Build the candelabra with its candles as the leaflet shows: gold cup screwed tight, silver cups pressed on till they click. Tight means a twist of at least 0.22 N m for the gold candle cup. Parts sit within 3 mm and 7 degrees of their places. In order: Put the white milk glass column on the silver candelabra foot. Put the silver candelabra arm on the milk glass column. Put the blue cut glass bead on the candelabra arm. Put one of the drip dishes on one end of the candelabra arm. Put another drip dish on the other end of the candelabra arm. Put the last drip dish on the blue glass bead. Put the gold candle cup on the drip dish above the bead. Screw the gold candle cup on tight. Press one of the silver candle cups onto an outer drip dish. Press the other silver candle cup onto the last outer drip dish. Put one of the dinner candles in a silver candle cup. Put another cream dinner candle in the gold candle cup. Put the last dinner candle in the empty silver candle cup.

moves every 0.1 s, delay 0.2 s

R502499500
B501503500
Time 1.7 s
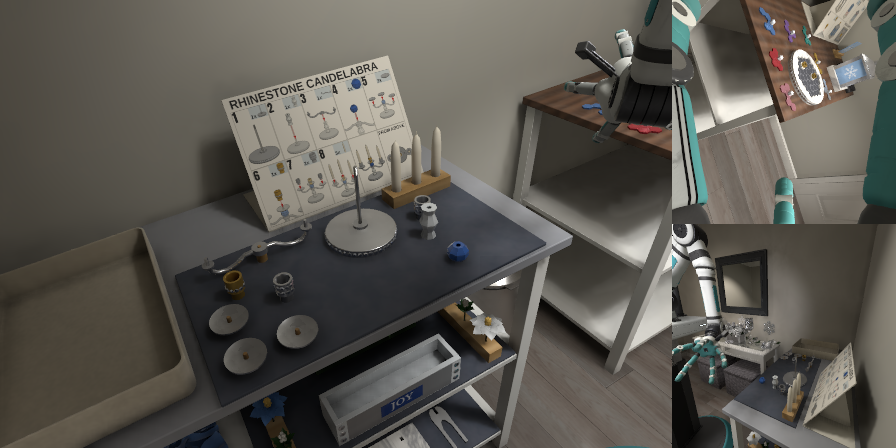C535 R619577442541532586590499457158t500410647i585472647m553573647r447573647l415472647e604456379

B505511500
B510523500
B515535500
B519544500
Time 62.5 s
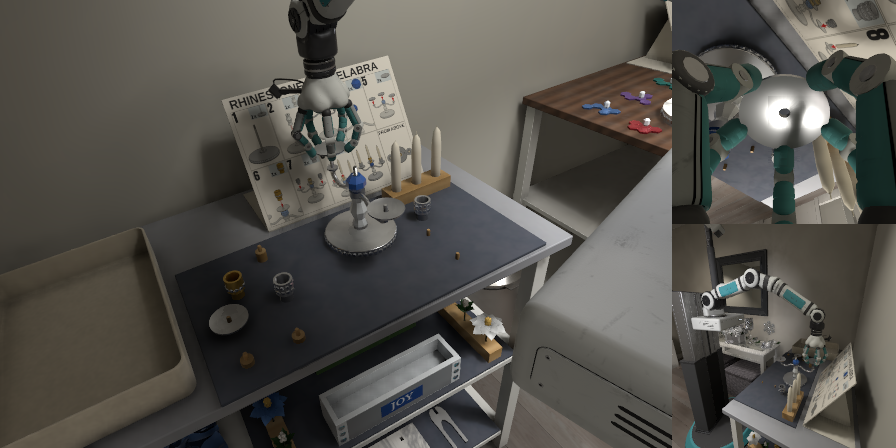C535 R487602462500600500591500541061t500461646i537488647m523532646r478531646l463488646e537492386

R501506499
R501505499
R501505499
R501503499
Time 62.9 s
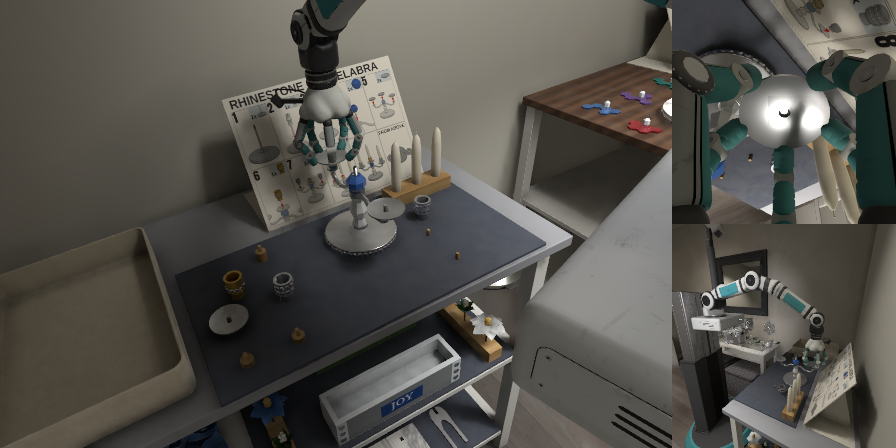C535 R487606462500600500591500541061t500461646i537488647m523532646r478531646l463488646e537495387

hold
R501499500
hold
R501500499
R501504499l513502496
R501507499
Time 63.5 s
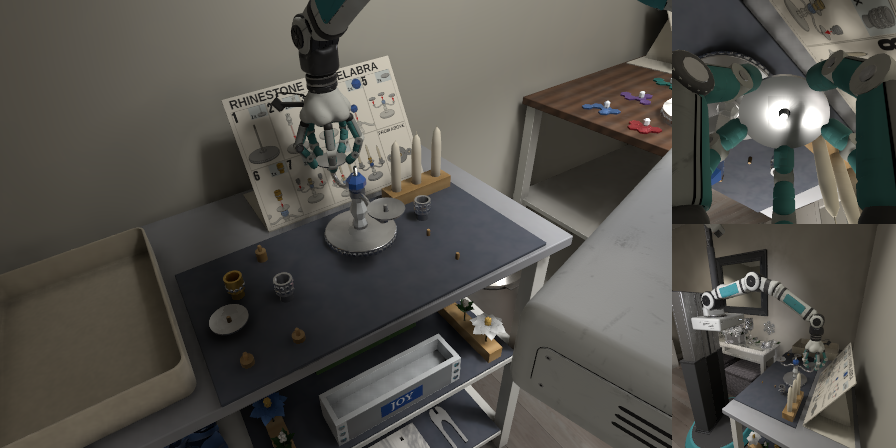C535 R487607463500600500591500541061t500461646i537488647m523532646r478531646l463488646e537496387

R501505500
hold
hold
hold
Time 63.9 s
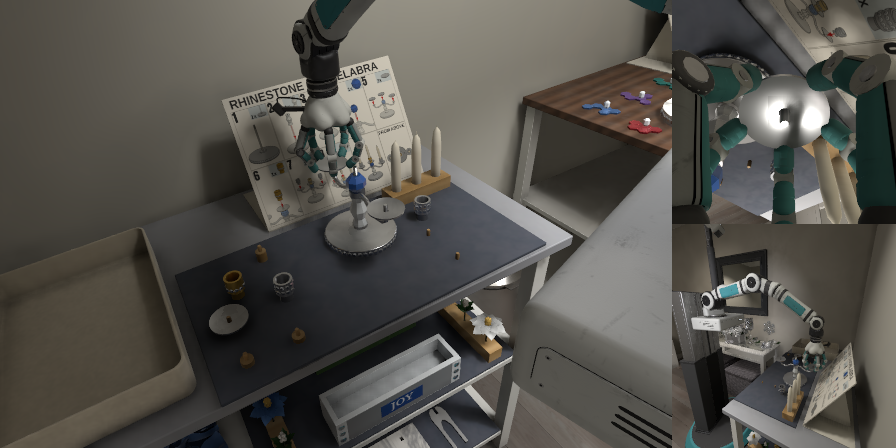C535 R487610463500600500591500541061t500461646i537488647m523532646r478531646l463488646e536498387

Rt500505498i494503498m497494498r503496498l507501498
Rt500501500i499500500m500499500r500499500l501500500
Rt500499500i501500500m500501500r500501500l499500500
Rt500499500m500501500r500501500
Rt500499500i501500500m500501500r500501500l499500500
Rt500499500i501500500m501501500r499501500l499499500
Rt500495500i505498500m503504500r497504500l495498500
Rt500494500i505498500m504504500r496505500l495498500
hold
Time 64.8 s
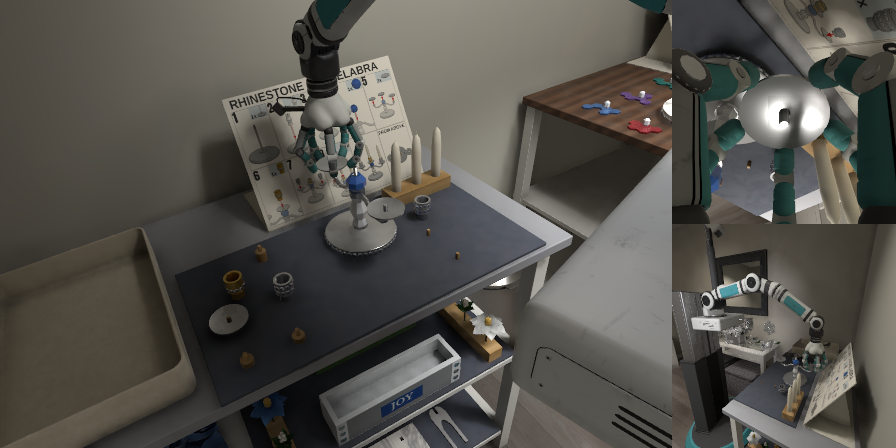C535 R487610463500600500591500541066t500459646i539487647m524534647r476533646l461487647e536498387

R501499499t500498500
R500491497500497501500
R498477494499493504500
R493468485498490506500t500498500i502500500m501501500r499502500l498499500
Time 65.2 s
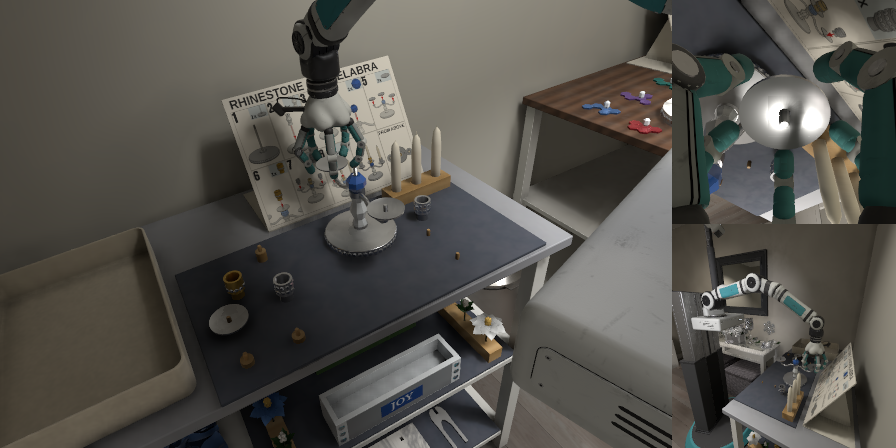C535 R487610462500600500591500541077t500453646i544485647m527538647r473537647l456486647e536498387

R486468472497487508500
R479476461497485509500
R475485457497485509500
R474493455497485508500l499500500
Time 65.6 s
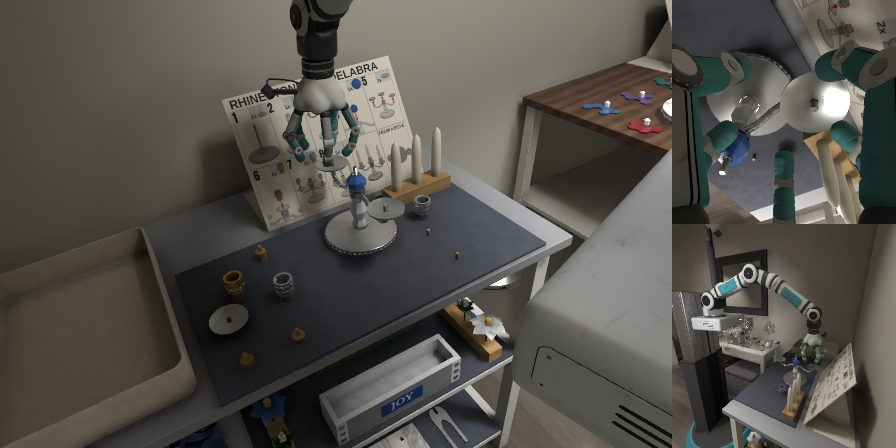C535 R482598454491599496583510555080t500452646i545485647m528539647r472539647l455485647e538486383

R474499455496484508500
R474503454496484509500
R474506454496485509500
R475507455497485509500
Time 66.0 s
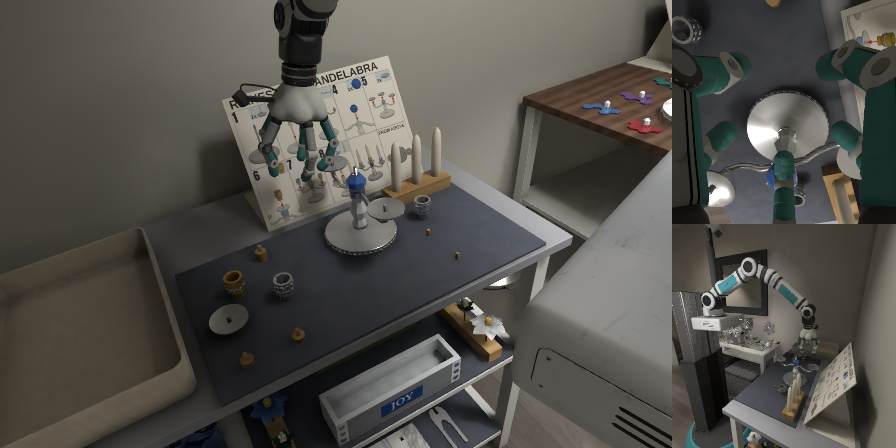C535 R471596434481597488566522572080t500452646i546485647m528539647r472539646l454485647e536477376

R475510455497485509500
R475512456497485510500
R475514457496485509500
R476516457496485509500
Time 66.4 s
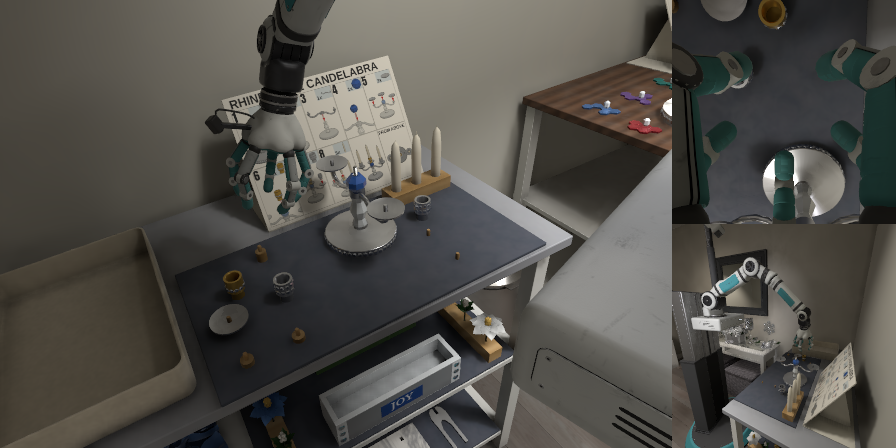C535 R459600414472594479545532583080t500452646i546485647m528539647r472539646l454485647e532475371

R476517457497485509500
R477519459497485509500
R477521460497485509500
R481522466497487509500
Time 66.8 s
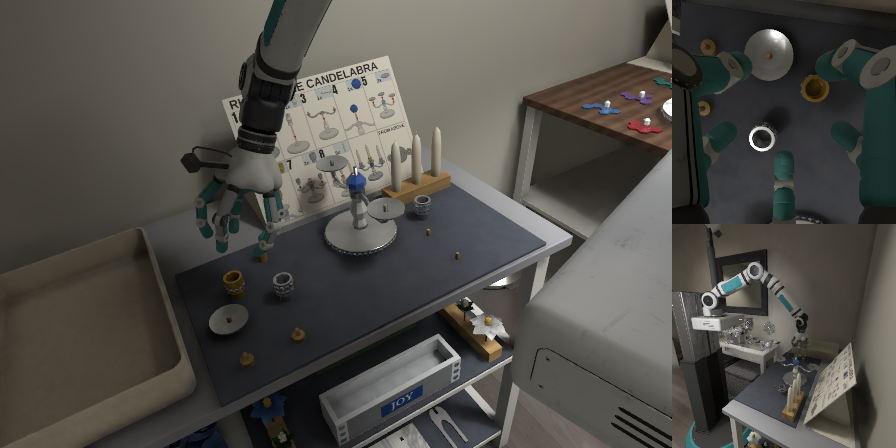C535 R448607395467588467520541589080t500452646i546485647m528539647r472539646l454485647e525479368

R487521477497490507500
R494514488498494504500
R499506495
hold
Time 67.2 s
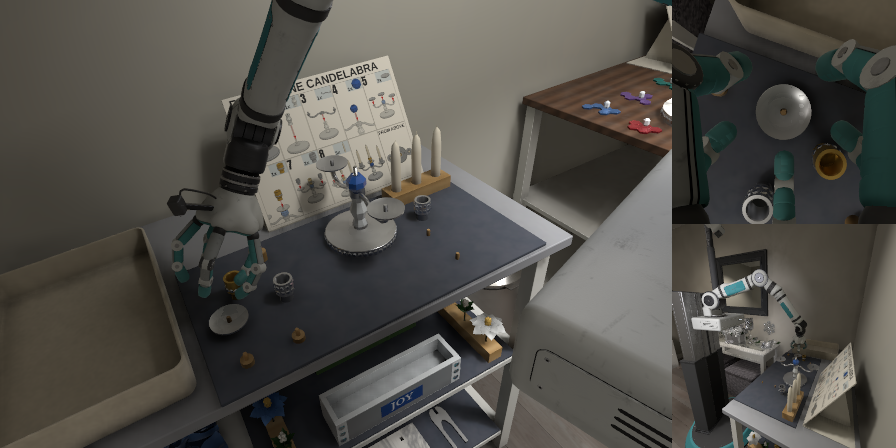C535 R441616382464583457500546589080t500452646i546485647m528539647r472539646l454485647e519488366

R502499500500500501500
hold
hold
R501502500504500497500
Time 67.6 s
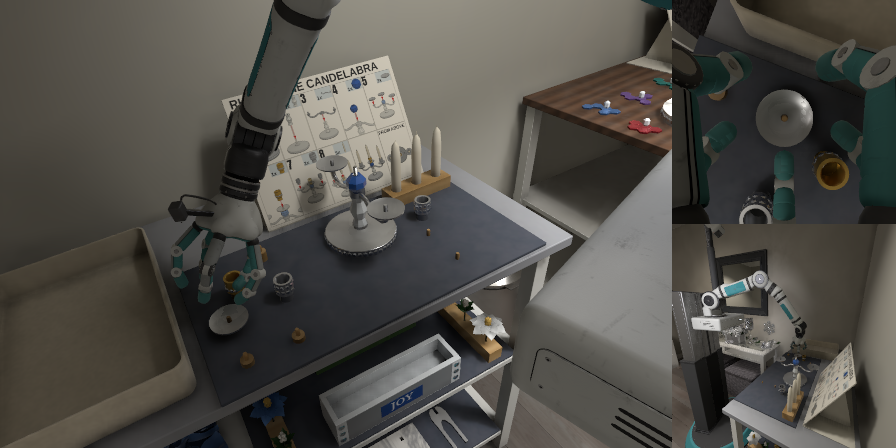C535 R441617381464583457498546589080t500452646i546485647m528539647r472539646l454485647e518490367

R501507500507500494500
R501511499510500491500
R501513500512500489500
R500514499513500489500
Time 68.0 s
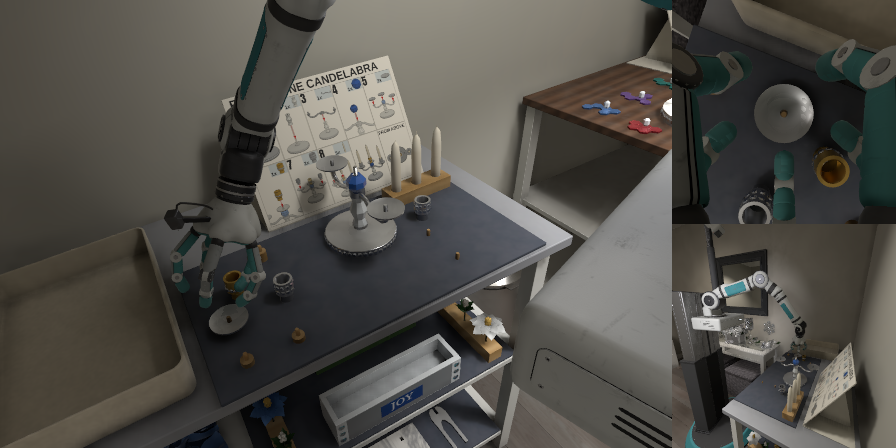C535 R441620381469587462501540592080t500452646i546485647m528539647r472539646l454485647e517489365

R501514499513500489500
R501514499513500489500
R501514499513500489500
R500514499512500490500
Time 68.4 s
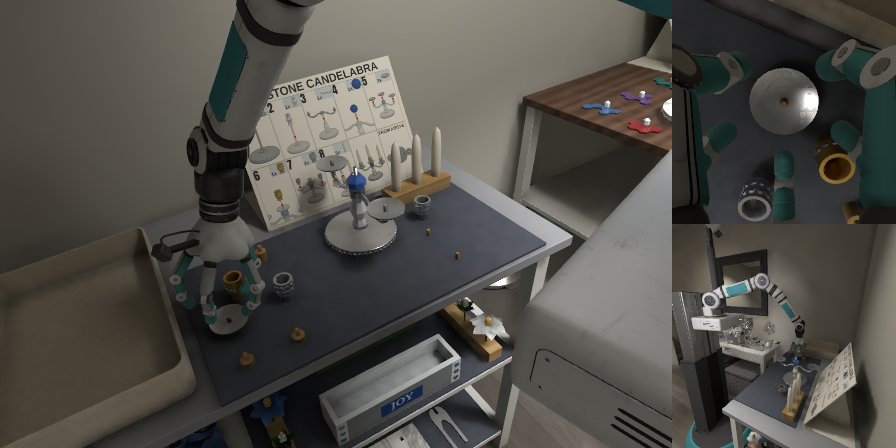C535 R441626382484597480505521598080t500452646i546485647m528539647r472539646l454485647e512491359

R500513499511500491500t500502500i498500500m499498500r501499500l502501500
R501511499508501493500t500505500i495501500m497496500r503496500l505502500
R501508499505501496500
R501507500503500499500t500505500i495502500m497496500r503496500l505501500
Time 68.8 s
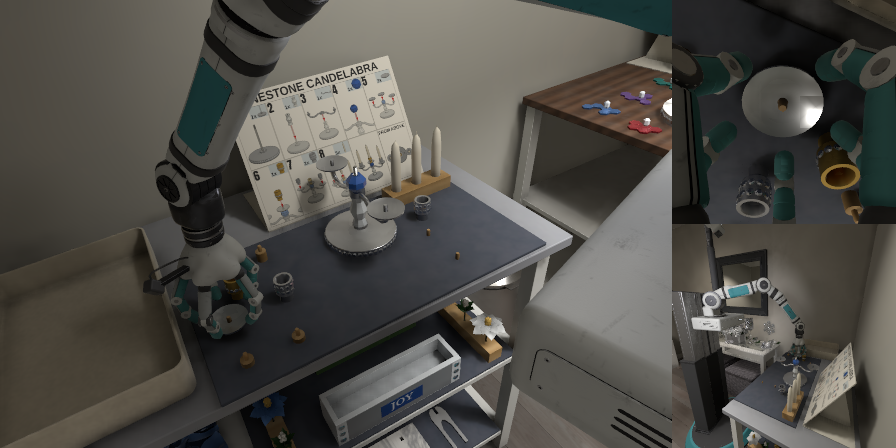C535 R441633382498600497507504600079t500452646i545485647m528538647r472539646l455485647e507496354

R502507500t500505500i495502500m497496500r503496500l505501500
R502505500t500505500i495502500m497496500r503496500l505501500
R501501500500500500500t500505500i495502500m497496500r502496500l505502500
Rt500499500i495502500m499499500r502496500l501501500
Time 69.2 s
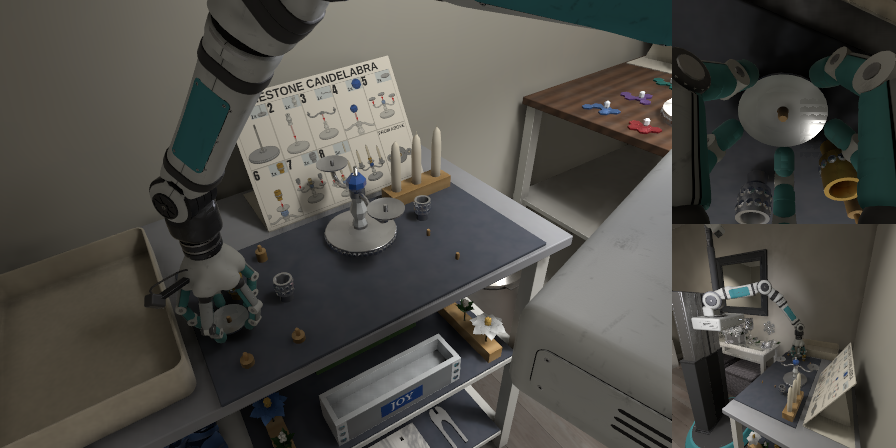C535 R441637382500600500507500600067t500459647i539487647m524533647r476534646l461487647e505499352

Rt500502499i497501499m498497499r501498499l503501499
Rt500505498i493502497m495493497r504494497l508502497
Rt500510497i489503496m492489496r507491496l513504496
R501497500i488504496m492489496r508490497l513504496
R502486500
R503474501500501500500r508491497
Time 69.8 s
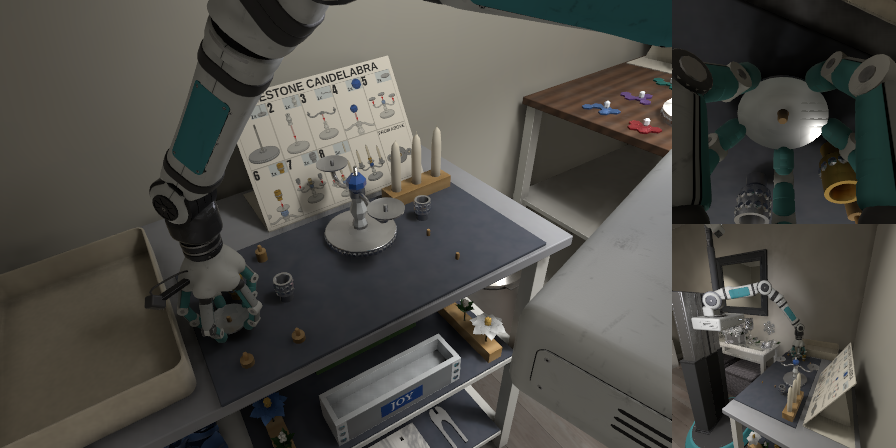C535 R441637382500600500507500600062t500460646i536488646m523531646r477532646l462488646e505500352

R509465507500506500500
R517460515500511500500
R525461522500514500500
R530465527500515500500
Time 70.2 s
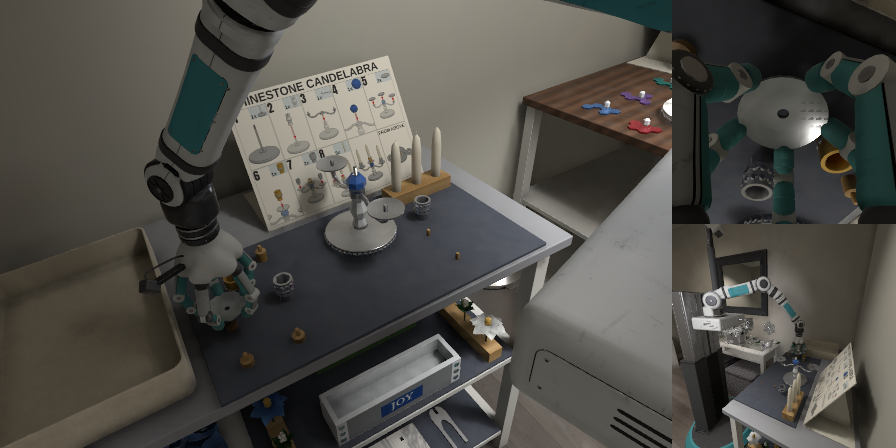C535 R442628383500600500511500599062t500461646i536488646m523531646r477532646l462488646e508492352

R532469529499516500500
R532470529499517499500
R533472530500516499500
R534473530500516499500m491491496r507490496l513503496
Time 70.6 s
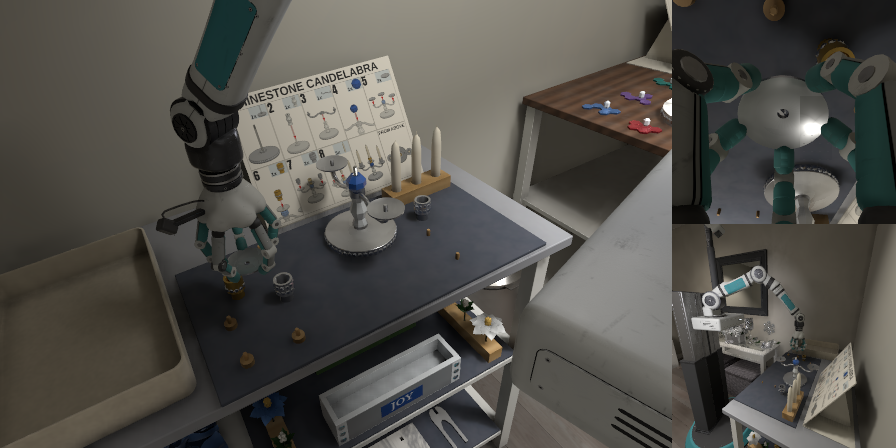C535 R453613394499600500533500595062t500461646i536488646m523531646r477532646l462488646e517479356

R534474531500516500500
R534474531500516500500
R535475532500516500500
R536477532500516499500
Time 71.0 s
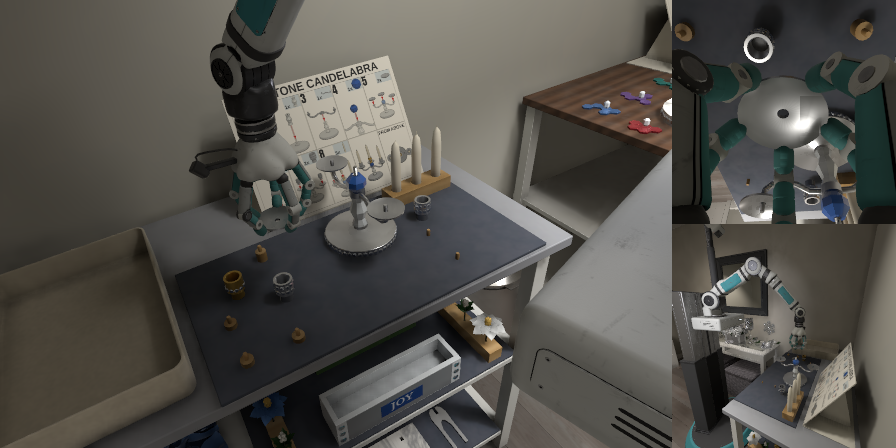C535 R467601408500600500555500584062t500461646i536488646m523531646r477531646l463488646e527470361

R536479533500516499500
R536481533500516499500
R537484534501516500500
R537488533501516500500
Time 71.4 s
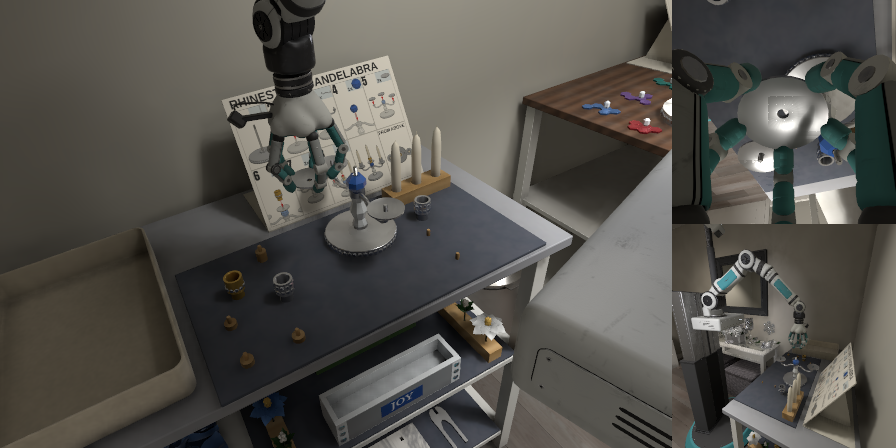C535 R481592422500600499573500568062t500461646i536488646m523531646r477531646l463488646e537465365

R531496528500514500500
R524504521500511500500i488503496r509491496l513503496
R515510512500507499500
R507511506500505499500
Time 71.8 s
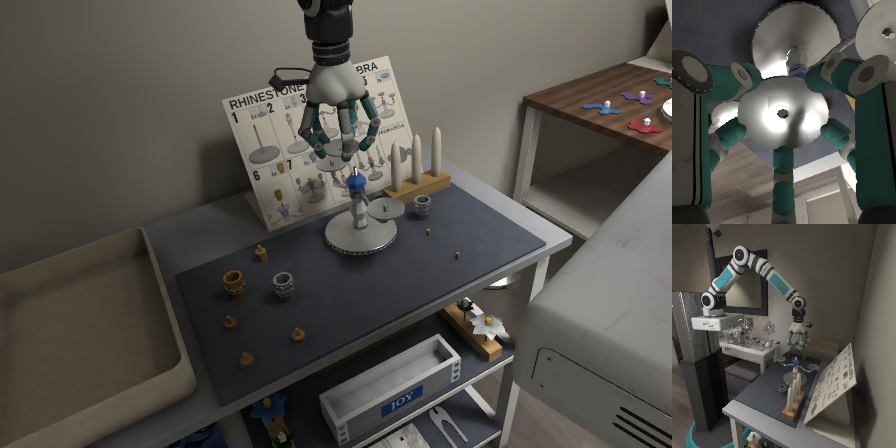C535 R496587436500600500587500550062t500461646i536488646m523531646r477531646l463488646e544464370

R502507501501503500500
hold
hold
hold
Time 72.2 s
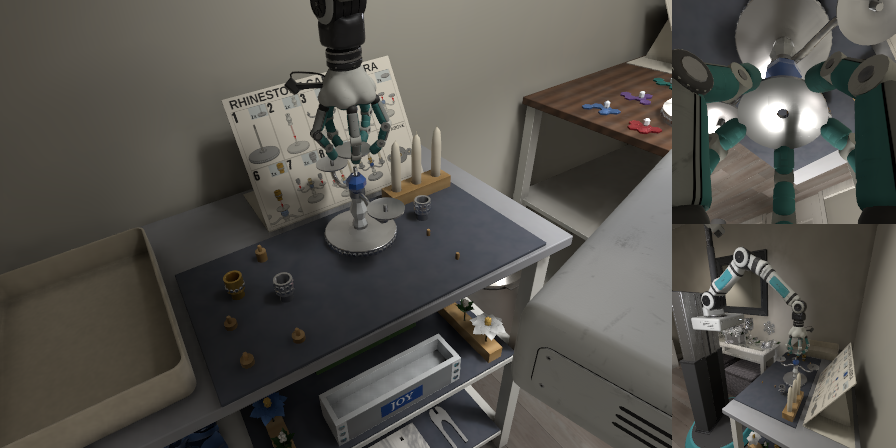C535 R499591440500600500591500542062t500461646i536488646m523531646r477531646l463488646e545466373

R501508500
R501516500
R501516499
R501509500
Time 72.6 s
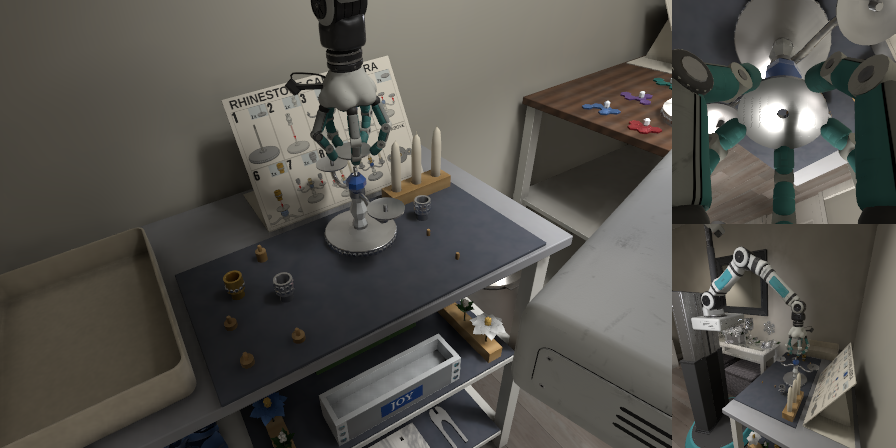C535 R499593440500600500591500542062t500461646i536488646m523531646r477531646l463488646e544467373

R502506499
R502505499
R501503499
hold
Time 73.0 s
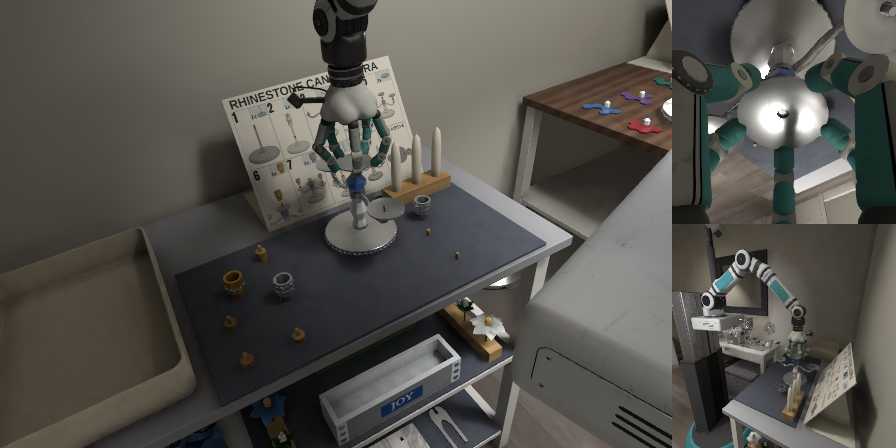C535 R499598440500600500591500542062t500461646i536488646m523531646r477531646l463488646e543469375

hold
R501499500
R501500500
R501503500
R502507500
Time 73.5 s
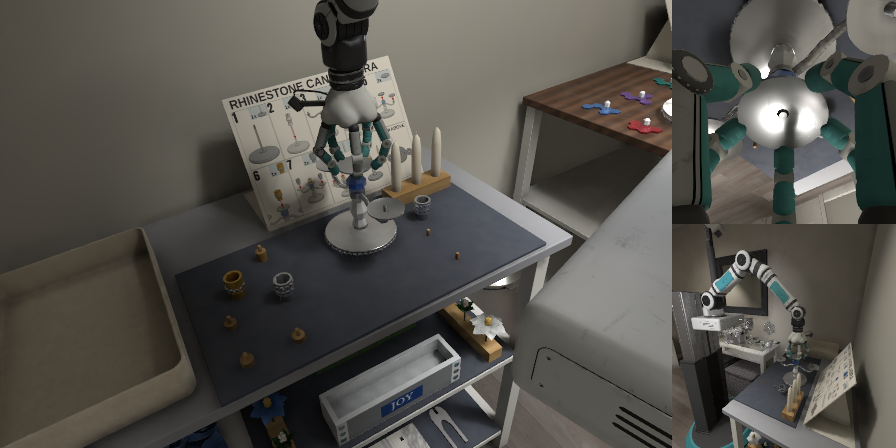C535 R499599440500600500591500542062t500461646i536488646m523531646r477531646l463488646e543470375

R502507499
R501505499
R501502499
hold
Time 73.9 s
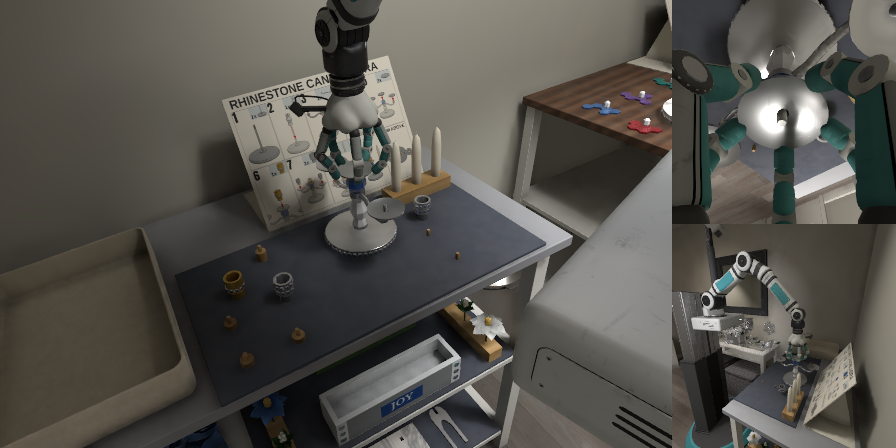C535 R500602440500600500591500542062t500461646i536488646m523531646r477531646l463488646e543471376

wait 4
Rt500504499i494501498m496495498r504495498l507501498
Rt500501500i499500500m500499500r500499500l501500500
Rt500499500i501500500m500501500r500501500l499500500
Rm500501500r500501500
Rt500499500i501500500m500501500r500501500l499500500
Rt500499500r499501500
Rt500495500i505498500m503504500r497504500l495498500
Rt500494500i506498500m504505500r497505500
Rt500496500m503504500r497504500
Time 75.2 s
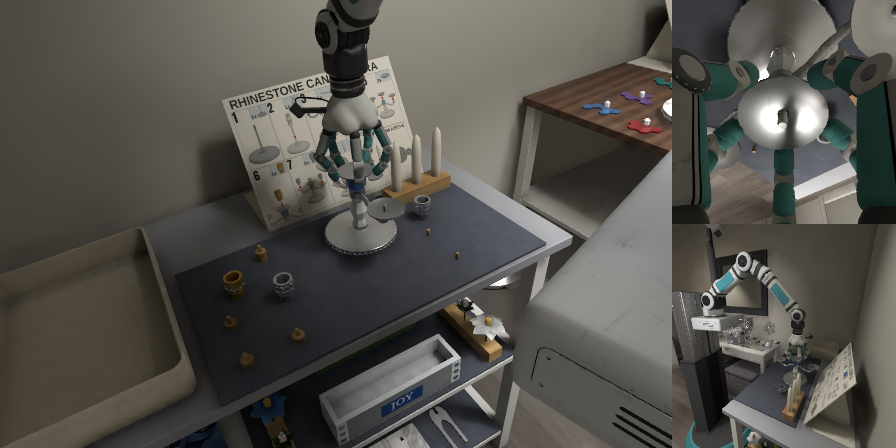C535 R499602440500600500591500542066t500459646i538488647m524533647r476533647l461487647e542472376

hold
R498492497500499502500
R492480493500496505500i501500500
R482474487500494508500t500503500i496501500m498497500r502497500l503501500
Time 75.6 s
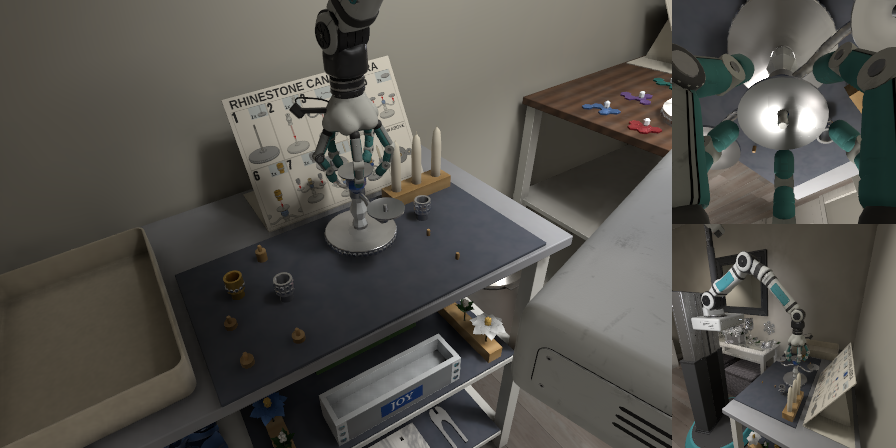C535 R499602440500600500591500542077t500454646i544486647m527537647r473538647l456485647e542472376

R469477479500493510500t500507500i493502500m495494500r504494500l507502500
R460485474499492511500t500510500i490503500m494492500r506491500l510503500
R457492472499492512500t500511500i493502500m494492500r507491500l510504500
R456498472500492512500t500503500i495502499m497495499r503496499l505502499
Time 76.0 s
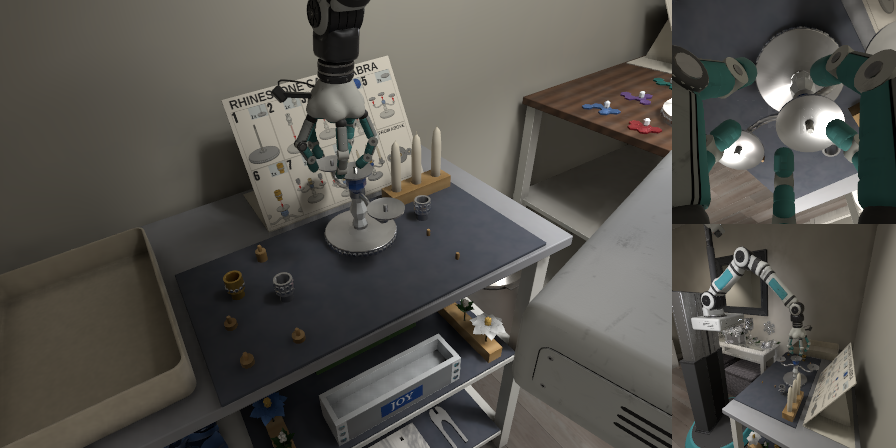C535 R489593433488599500586511550068t500458646i540487647m525534647r475534647l460487647e543465371

R456503471500492512500i499501500m499499500r501500500l501500500
R457507471499493512500t500502500i497501500m499498500r501499500l502501500
R458511472499493513500t500504499i497501499m498497499r502497499l503501499
R458515473500492513500t500507498i492502497m495493497r505492497l508503497
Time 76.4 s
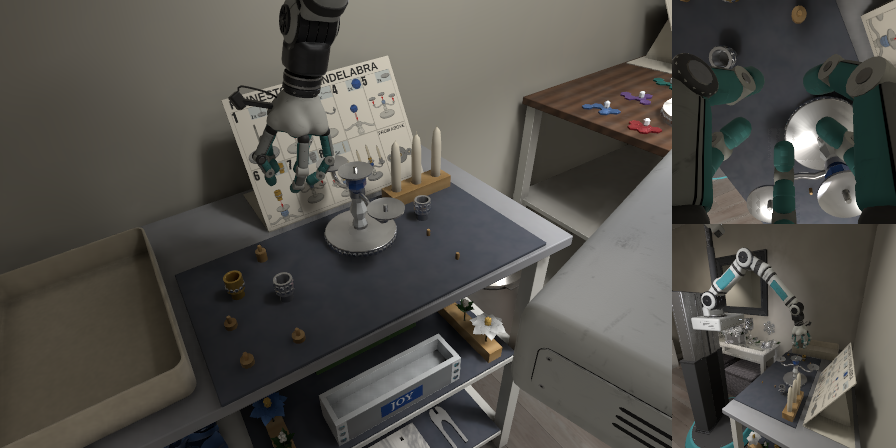C535 R469593420472596496576525560055t500463647i534489646m521528646r479529646l466489646e539464366

R459518474500492512500t500501500i499500500m499499500r501498500l501500500
R461523475500492512500t500501500i498501500m499499500r501499500l502501500
R465529477500492513500t500498501i503499502m502503502r498503502l497499502
R474531482500493511500i501500501r499502501
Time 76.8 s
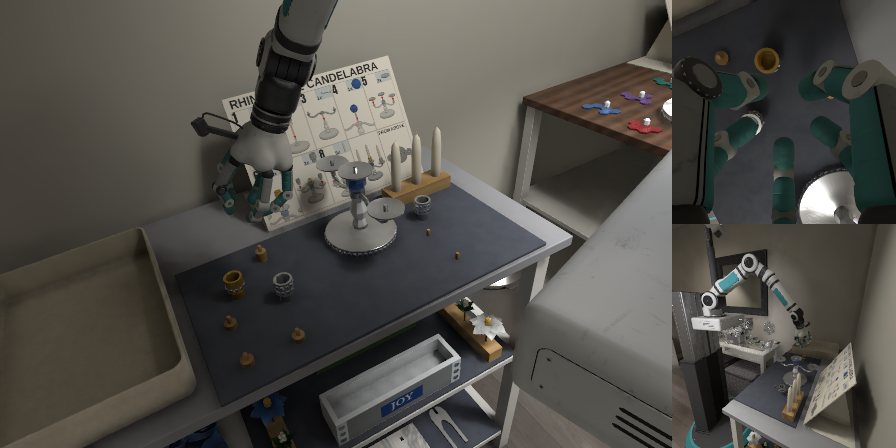C535 R451600408457590492564537567045t500468646i530490645m518524645r482525645l471490645e532469365

R485528491500495509500
R494519496500497506500
R500509499
hold
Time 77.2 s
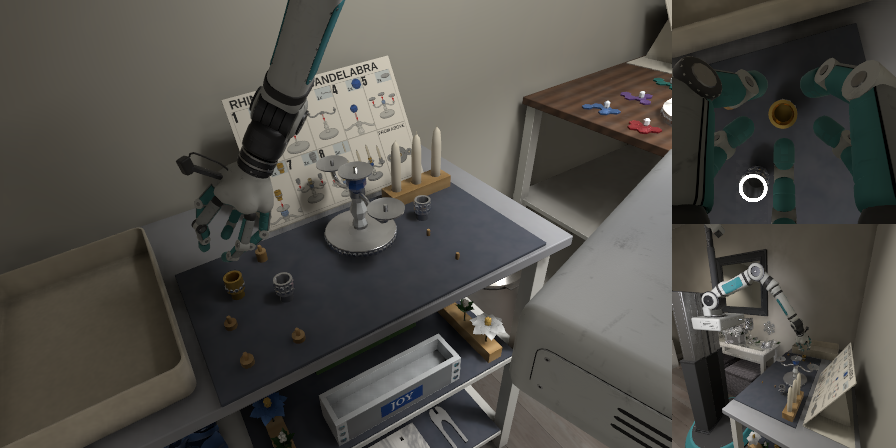C535 R440612401446583487552546573049t500467646i531490647m519526647r481527646l469490647e524480367

hold
hold
R501503500500501496500
R500508499500503491500
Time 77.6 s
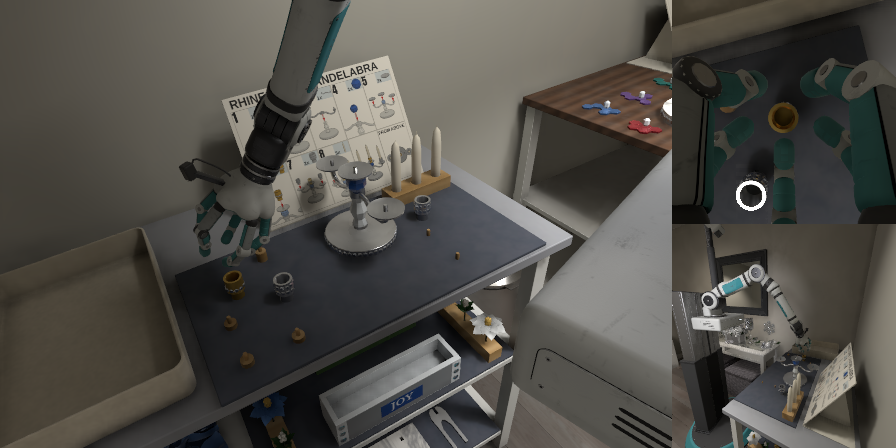C535 R440613401445582486551546573049t500467646i531490647m519526647r481527646l469490647e523482368

R500512499501504487500
R500513499502505484500
R500513499503506483500
R500513499503506484500
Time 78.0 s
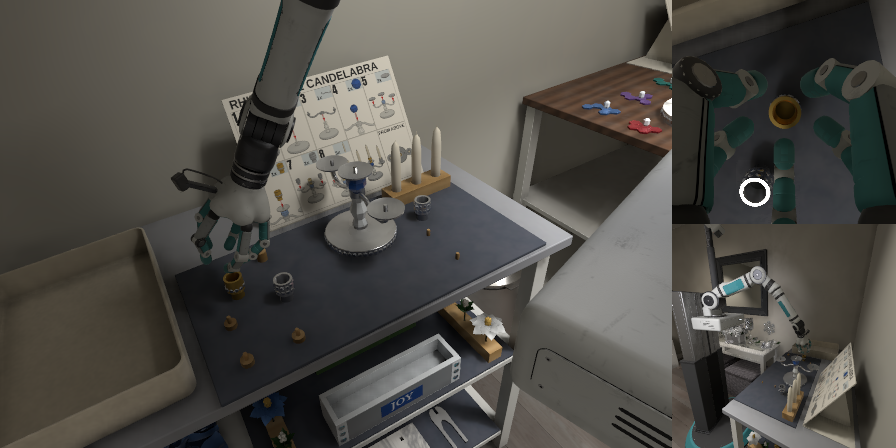C535 R440618401457589489560537571049t500467646i531490647m519526647r481527646l468490647e521484366

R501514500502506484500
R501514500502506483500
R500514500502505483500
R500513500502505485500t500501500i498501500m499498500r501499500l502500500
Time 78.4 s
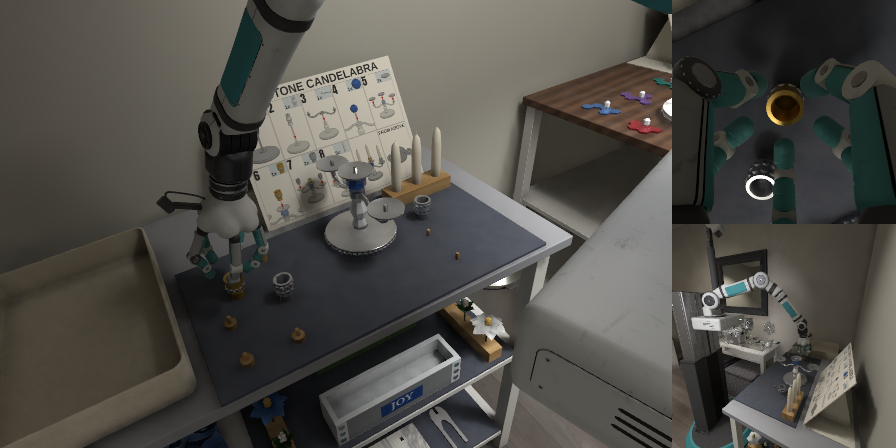C535 R440624401479598496572519566050t500467646i531490647m519526647r481527646l468490647e515490363

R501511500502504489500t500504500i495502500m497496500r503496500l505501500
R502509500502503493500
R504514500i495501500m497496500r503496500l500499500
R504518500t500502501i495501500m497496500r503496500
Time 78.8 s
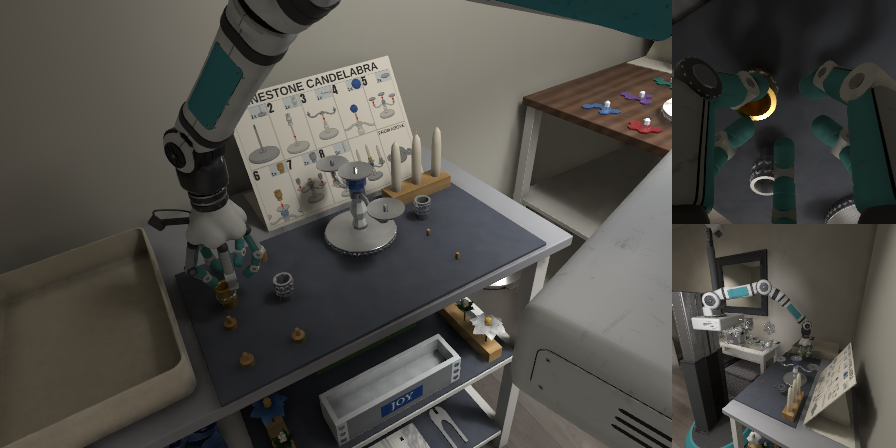C535 R440628401497600499578502562045t500469646i529491647m518524647r482525646l469491647e510500361

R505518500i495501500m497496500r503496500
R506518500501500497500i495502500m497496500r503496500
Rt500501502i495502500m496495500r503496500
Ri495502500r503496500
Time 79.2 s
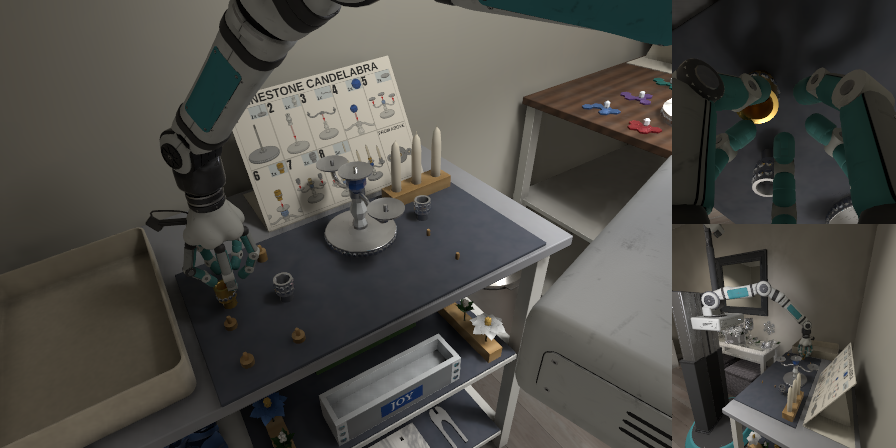C535 R439628401497600499579503561036t500471645i523492647m515520647r486520647l468493646e509503361

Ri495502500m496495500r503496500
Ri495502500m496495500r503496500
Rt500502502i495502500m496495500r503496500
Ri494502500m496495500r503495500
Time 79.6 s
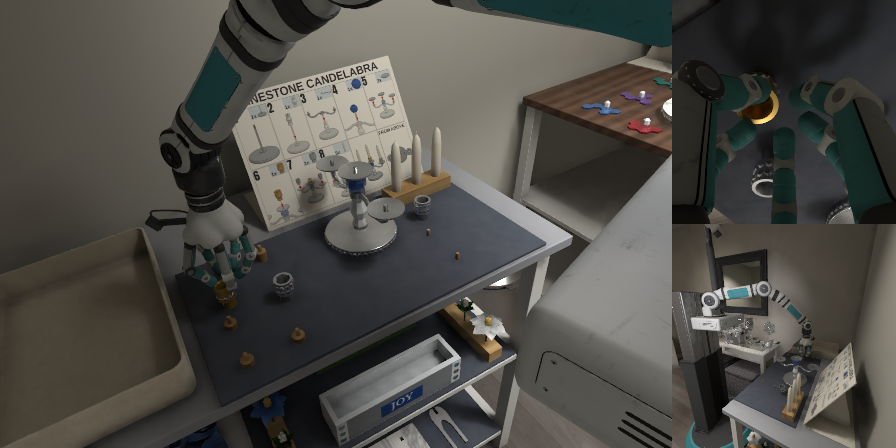C535 R439628401497600499579503561029t500471645i518494647m511515647r489516647l468493646e509503361

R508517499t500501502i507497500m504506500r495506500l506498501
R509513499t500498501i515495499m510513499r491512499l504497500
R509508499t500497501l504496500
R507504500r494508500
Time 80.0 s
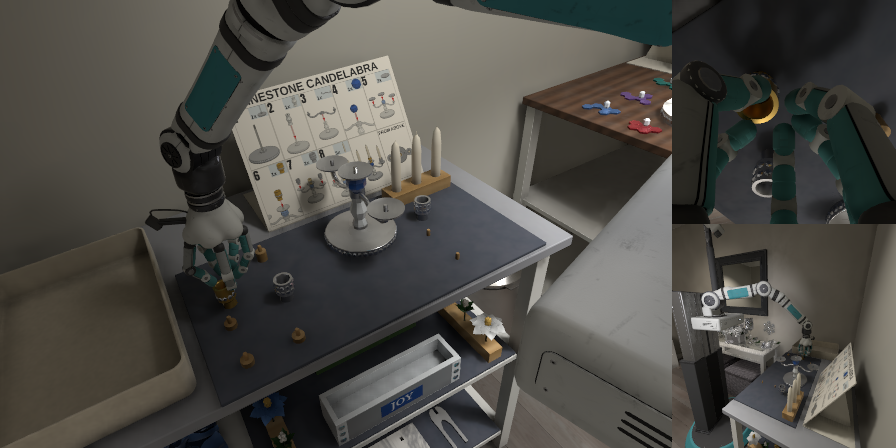C535 R439628401497600498579503561026t500471646i516495647m509513647r489515647l469493647e509503361

R505498499m503504500l504496499
R504491499t500498501i504499500m502504500r498503500l502497499
R503483499501499500500m502503500
R502480498500499504500t500499500r499502500l498501500
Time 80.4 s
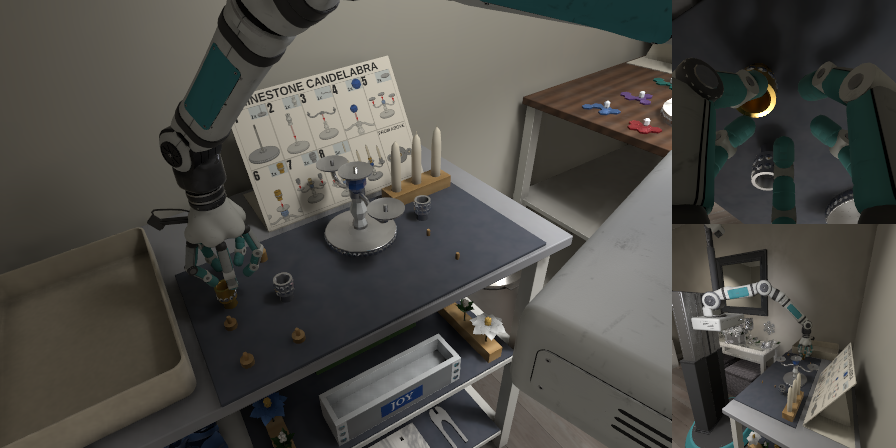C535 R440627401500600499579501561046t500468647i529491646m518524646r482525646l471489647e509501361

R501483496500498509500
R501488495499497513500l497501500
R500490495498496516500l498501500
R500491495498496517500
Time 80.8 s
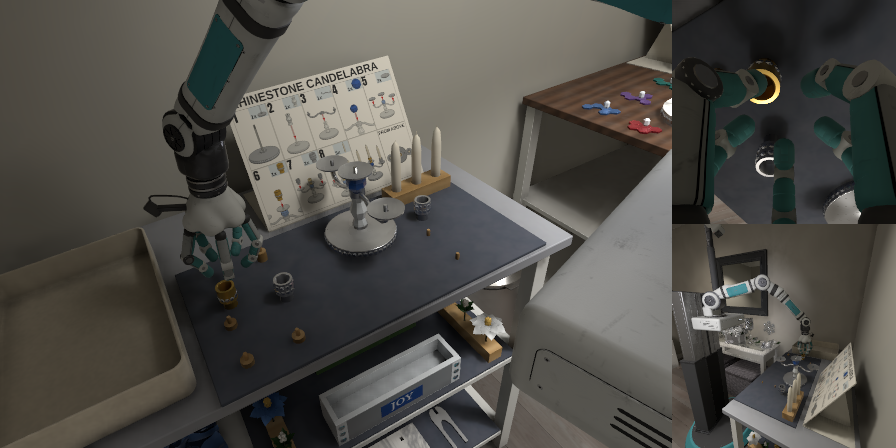C535 R440620400491600499577508563050t500467647i531490646m519527646r481527646l470489646e512493360

R500491495498497517500
R501492496498497516500
R501493496499497515500
R501493496499497515500
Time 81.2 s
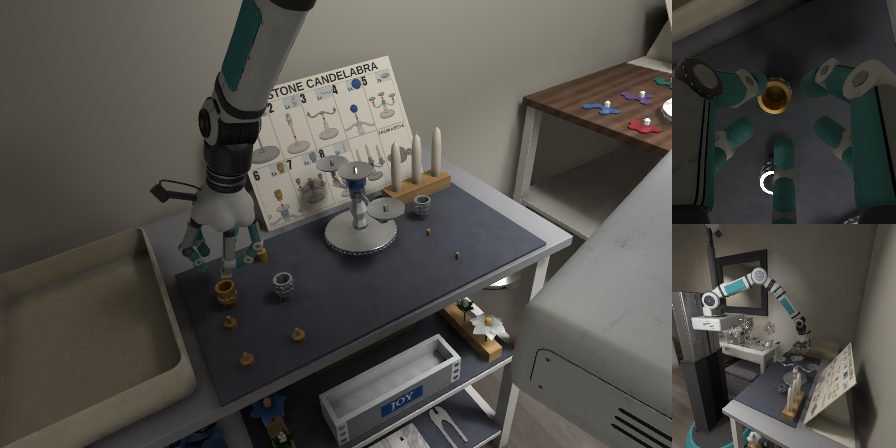C535 R439617398470595495571525566050t500467647i531490646m520527646r481527646l469490646e517484361

R500493496499496515500
R500494497499497512500
R500496498499498509500
R501497498499499506500
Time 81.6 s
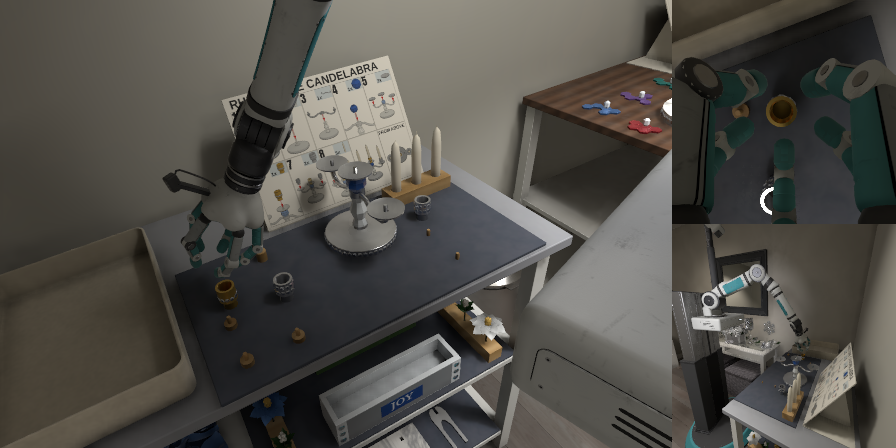C535 R438614396449585491559542569050t500467647i531490646m520527646r481527646l468490646e521480363

R501498499
hold
hold
R501504499501500495500
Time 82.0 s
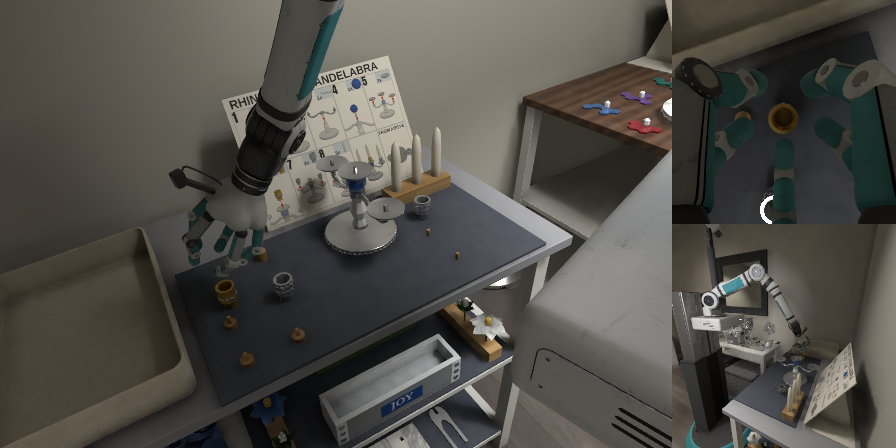C535 R437613395443582490555547569050t500467647i531490646m520527646r481527646l468490646e522480364

R501508499501501490500
R500511499501502487500
R501512499502503486500
R500512500502503485500
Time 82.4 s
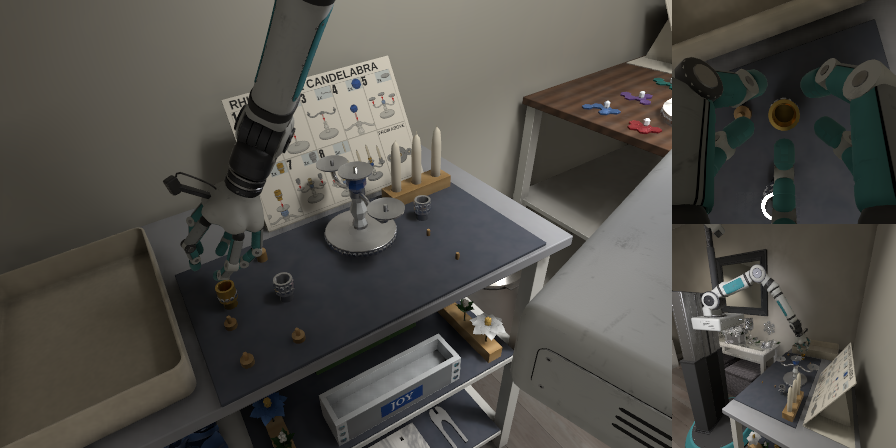C535 R438616395451587491560541569050t500467647i531490646m520527646r481527646l468490646e520481363

R500512500502503485500
R500513500502503484500
R501515499502503483500
R501515500502503483500
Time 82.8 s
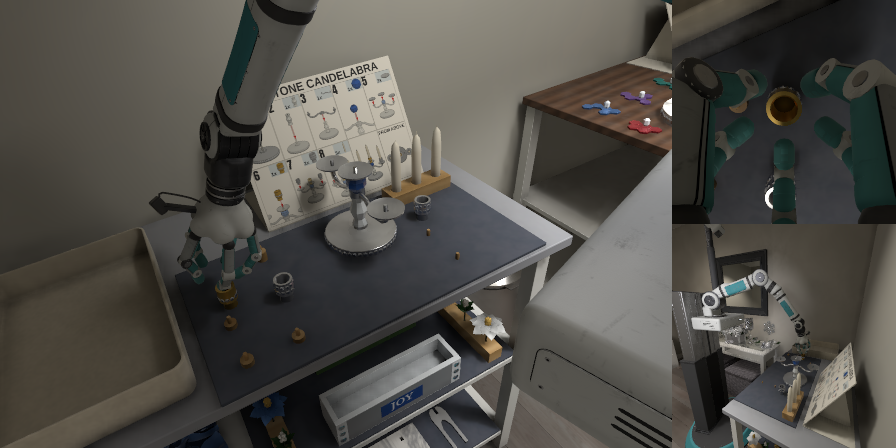C535 R438622395471596495570524567050t500467647i531490646m520527646r481527646l468490646e515486361

R501514500502503484500t500502499m499499500l501500500
R501512500502502487500t500506499i496501500m497496500r502497500l504501500
R501509500502501492500t500506500
R501508500m497496500r502497500l504501500
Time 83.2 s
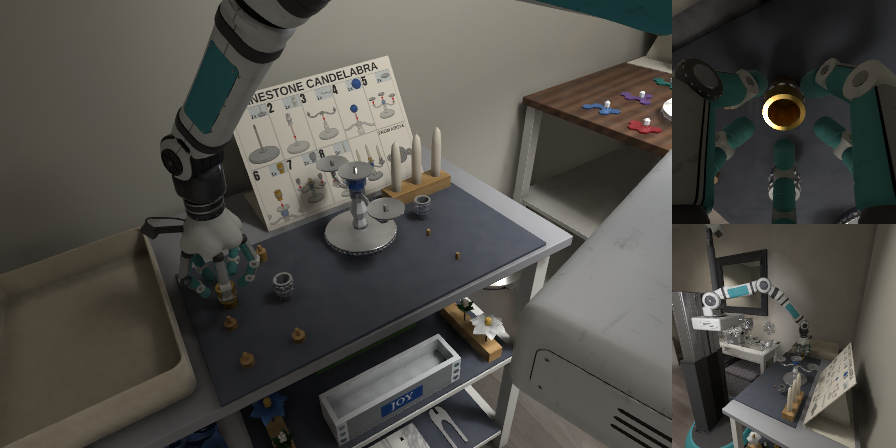C535 R438629395495600499576505565049t500468647i531490646m519527646r481527646l469490646e509497358

R501508499500500499500t500504500i496501500m497496500r502497500l504501500
R501505500t500505500i496501500m497496500r502497500l504501500
Rt500505500i496501500m497496500r502497500l504501500
Rt500502500i496501500m497496500r502496500l504501500
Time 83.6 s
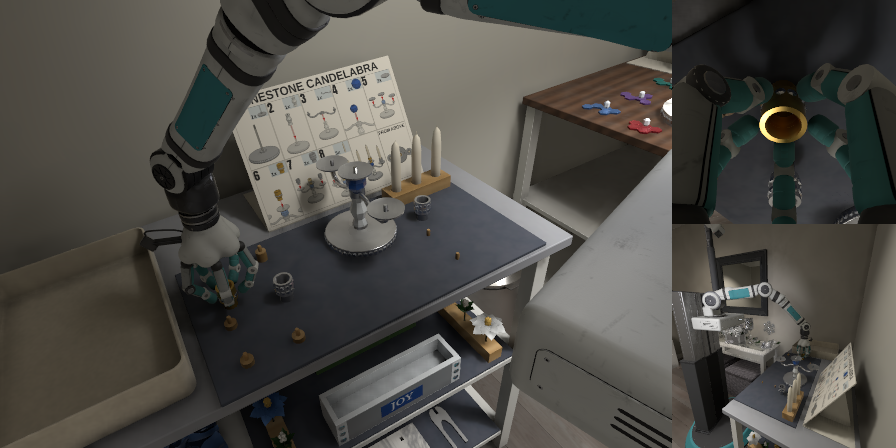C535 R438633395500600500577500564038t500474647i527491646m516522647r483523646l473491646e507503358

Rt500499500i496501500m499498500r502496500l504501500
Ri496501500m500500499r503496500l502501500
Ri496502500m500500499r500501500l499500500
Rt500504498i497501498m497496498r502498498l504502498
